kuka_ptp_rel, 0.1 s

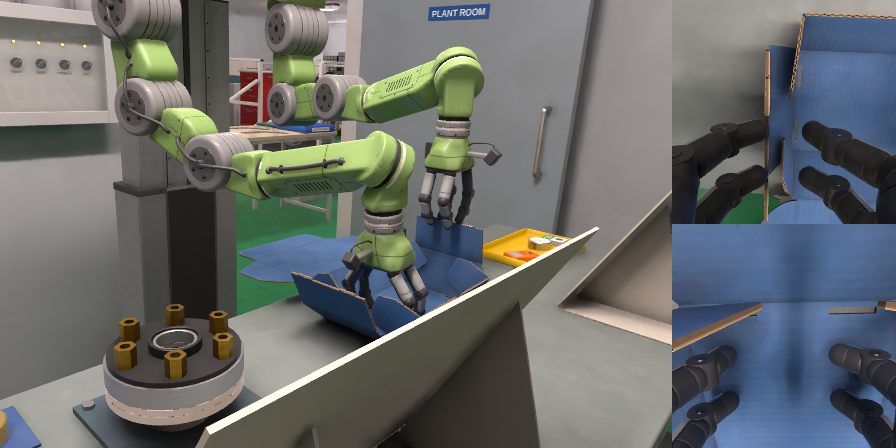R joints -13 10 39 53 142 125 -31, 555 -61 898, 1 12 -99, -100 -1 -1, 62, tips 19 -39 146, 18 38 144, -18 42 146, -18 -42 147. L joints -9 0 87 20 127 136 -131, 546 128 1025, 0 3 -100, 2 -100 -3, 22, tips 18 19 146, 18 -19 145, -18 -20 146, -18 19 146. Torso joints 777. Base. Camera 999 -721 1269, -62 74 -27, 76 65 5

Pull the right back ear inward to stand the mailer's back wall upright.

R: PTP_REL {A1 0.04, A2 -0.40, A3 0.95, A4 -1.11, A5 0.53, A6 -0.88, A7 0.41}
R: GRIP(68.3)
L: PTP_REL {A1 2.25, A2 -0.01, A3 -1.16, A4 3.04, A5 0.86, A6 3.42, A7 -3.41}
L: GRIP(32.7)
SET_torso({t1 1.8})
